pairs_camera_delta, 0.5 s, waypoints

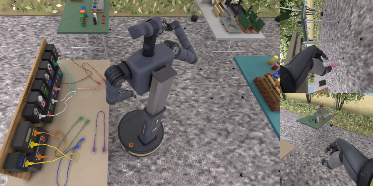R 142 -529 1515, -56 58 59, -28 -80 53, 13, tips 15 27 124, 16 67 126, 6 43 74, -10 40 66, -22 39 60. L -239 17 1734, -73 47 50, 15 82 -55, 14, tips 15 -26 125, 15 -68 126, 6 -43 74, -10 -40 66, -21 -39 60. Base. Camera 2057, 6 -56 -82

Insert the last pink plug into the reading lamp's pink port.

R: grip=-1 thumb thumb_x=+0 thumb_y=+0 thumb_z=+0 index index_x=+0 index_y=+0 index_z=-1 middle middle_x=+0 middle_y=+0 middle_z=+0 ring ring_x=+0 ring_y=+0 ring_z=+0 little little_x=+0 little_y=+0 little_z=+0 | L: position x=-31 y=+23 z=+21 rotation rx=-1.5 ry=-1.3 rz=+0.8 grip=-1 thumb thumb_x=+0 thumb_y=+0 thumb_z=+0 index index_x=+0 index_y=+0 index_z=+0 middle middle_x=+0 middle_y=+0 middle_z=+0 ring ring_x=+0 ring_y=+0 ring_z=+0 little little_x=+0 little_y=+0 little_z=+0 | base forward=+0 left=+0 turn_left=+0.0
